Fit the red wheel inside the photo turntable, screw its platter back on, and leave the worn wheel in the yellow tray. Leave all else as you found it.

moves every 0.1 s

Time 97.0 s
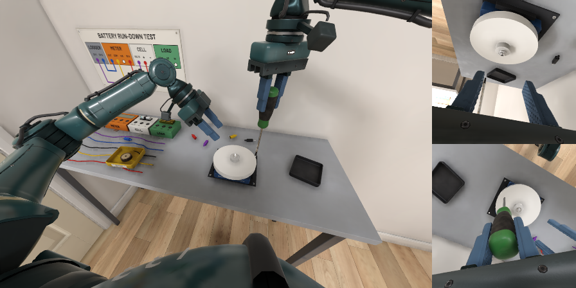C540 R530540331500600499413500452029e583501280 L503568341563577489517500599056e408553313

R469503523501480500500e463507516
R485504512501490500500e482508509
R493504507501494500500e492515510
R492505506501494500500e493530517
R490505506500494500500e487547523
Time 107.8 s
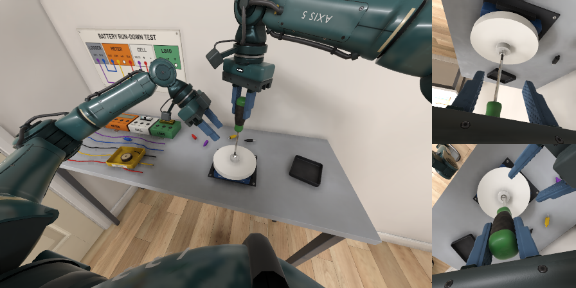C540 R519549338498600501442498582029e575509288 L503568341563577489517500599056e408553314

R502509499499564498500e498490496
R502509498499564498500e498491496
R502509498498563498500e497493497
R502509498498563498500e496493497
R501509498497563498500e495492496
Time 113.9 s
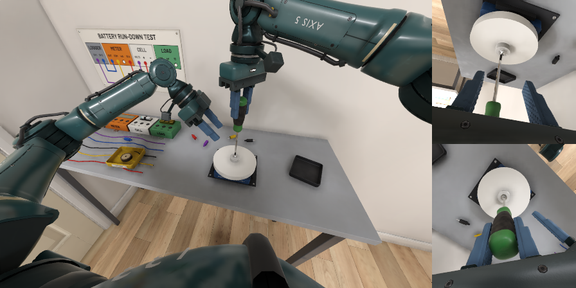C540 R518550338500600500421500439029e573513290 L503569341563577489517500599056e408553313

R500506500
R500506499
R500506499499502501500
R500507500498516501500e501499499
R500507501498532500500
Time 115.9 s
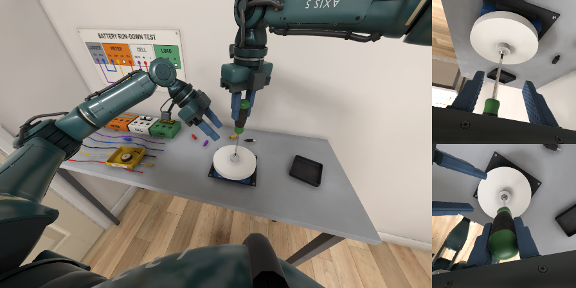C540 R518550337498600502592501538029e573499283 L503568341563577489517500599056e408553313

R500506498497564498500e489488494
R499506498497563498500e488490495
R499506498497563499500e487490495
R499506498497563499500
R499506498497564499500
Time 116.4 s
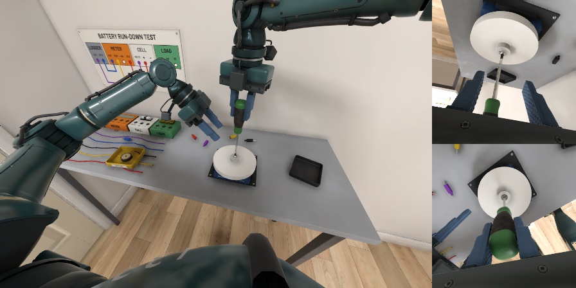C540 R518550337499600502575502434029e568493279 L503569341563577489517500599056e408553313

R499506498497564499500
R499506499497564499500
R499506499497563500500
R499506499497563500500e490498499
R500506499497563500500e491498499
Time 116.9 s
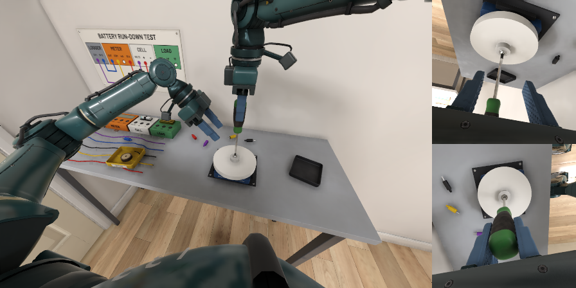C540 R518551338500600502474502404029e562488276 L503568341563577489517500599056e408553313

R500506499497562500500
R500506499498552500500e485495495
R499507498497541500500e467490487
R499503499498527500500e464490486
R499497498498512500500
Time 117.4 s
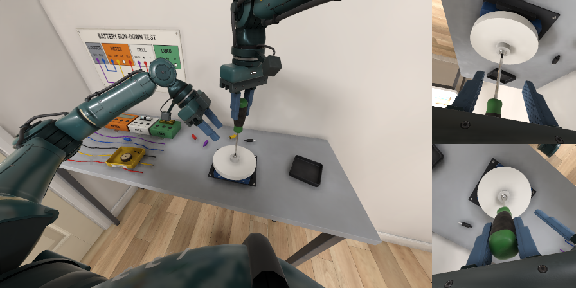C540 R518551338500600501416501446029e551484271 L503569341563577489517500599056e409553313

R499494498498492500500e505502503
R499494498498474501500e524508512
R499497499499459501500e528511514
R499499500500447500500
R499499499501440500500
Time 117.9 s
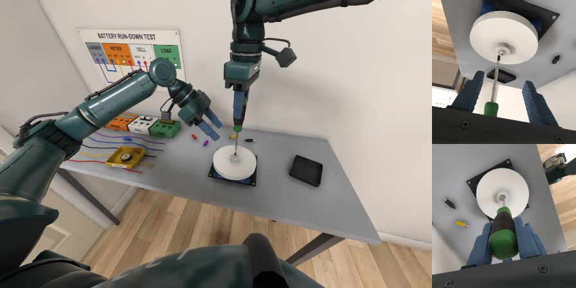C540 R517549337500600500465500406029e558487275 L503568341563577489517500599056e408553313

R499500498500438501500
R500500498500438501500
R501500499500438501500
R501500499500437500500
R501500499500438500500
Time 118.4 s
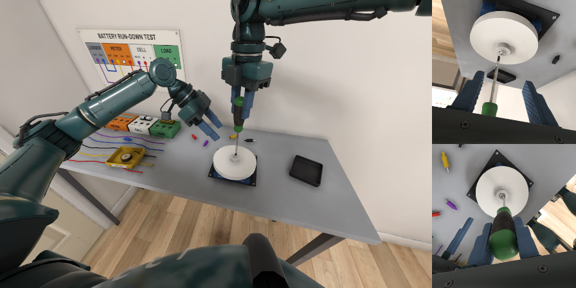C540 R518549337500600500569500427029e566492279 L503569341563577489517500599056e408553313

R501500499500438501500e509509506
R501500499500437501500
R501500499500438500500
R502500500500437500500
R502500501499438500500e505507504
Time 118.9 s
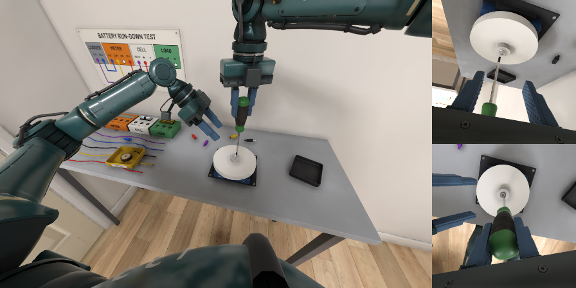C540 R519549336500600500595500530029e571497282 L503568341563577489517500599056e408553313

R501500501499438501500
R500500501500437501500
R501501502500438501500
R501500502500438500500e502509504
R500500501500437500500
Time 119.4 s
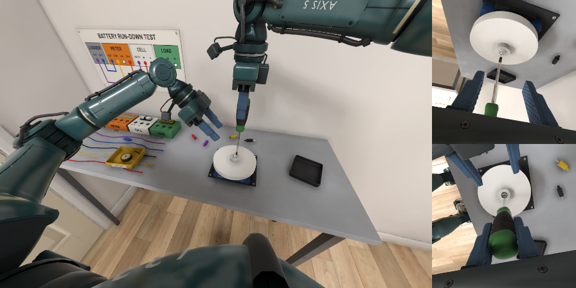C540 R519549337500600500515500599029e573502285 L503569341563577489517500599056e408553313

R499499501500437500500 L500500500
R500500502499437500500
R499500502499438500500
R498500501500438500500e500507504
R498500500500437501500
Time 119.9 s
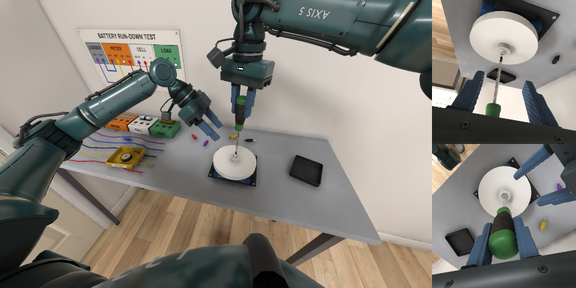C540 R518549338500600500418500557029e573508287 L503569341563577489517500599056e409553313

R499500500500438501500
R499500500499437500500
R498499500500437500500
R498500500500443500500e498504502
R499500500500452500500
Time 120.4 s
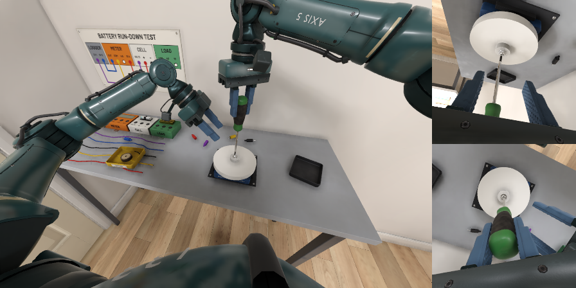C540 R518549338500600500410500456029e573511289 L503569341563577489517500599056e408553313

R500500500500468500500
R500500499500486500500
R500500500500496500500
hold
hold
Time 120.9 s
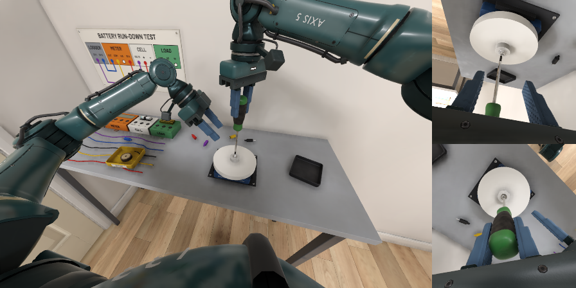C540 R518549338500600500421500438029e573512289 L503569341563577489517500599056e409553313

hold
R500502499
R500504499
R500505500
R500506500
R500507500
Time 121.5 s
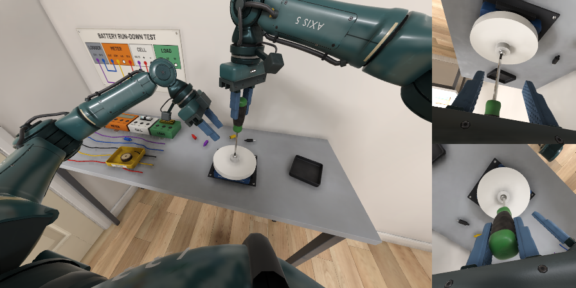C540 R518550338500600500421500438029e574512290 L503568341563577489517500599056e409553313

R500509500500502500500
R500509501499512500500
R501509501499524500500
R501509502499541500500
R502509501499555500500
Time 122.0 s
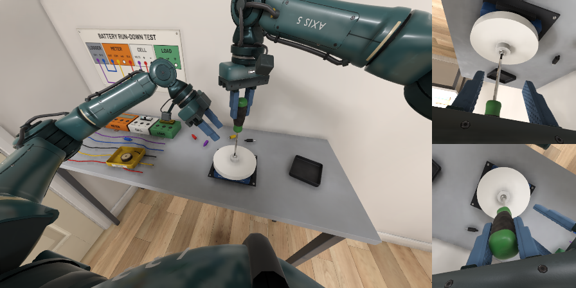C540 R518550338499600501406500467029e574512289 L503569341563577489517500599056e409553314

R502509501499562499500e500494497
R502509500499563499500
R502509500499563499500
R502509499499564498500
R502509499499563498500
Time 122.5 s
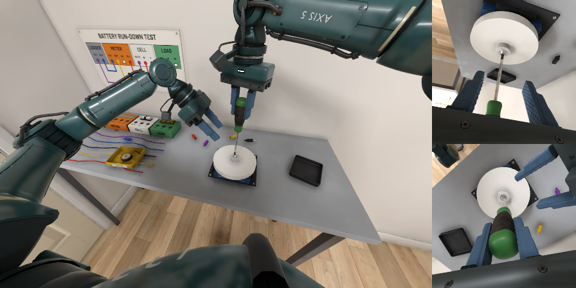C540 R518550338499600501428498569029e574508287 L503568341563577489517500599056e409553314

R502509498498564498500
R503509498498563499500e499491496
R502509497498564499500e498489495
R501509497498564498500
R501509497497563498500
